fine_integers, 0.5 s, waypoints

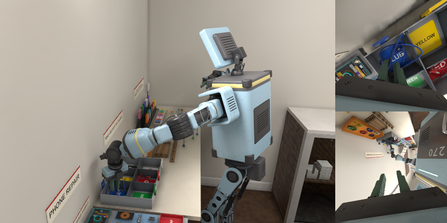R 345 -202 354, -10 98 -20, -99 -12 -9, 31. L 248 735 68, 10 -2 -99, -23 -97 0, 17. Base. Camera -604 1449 872, 57 -74 -35, -78 -62 3
34529,-20235,35358,-14766,12179,11145,3070,24775,73531,6837,31100,-3570,1630,1656,0,0,0

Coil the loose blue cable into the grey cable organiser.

34560,-20210,35343,-14767,12186,11146,3071,25091,71541,13472,31084,-3573,1632,1655,16,-3,-1
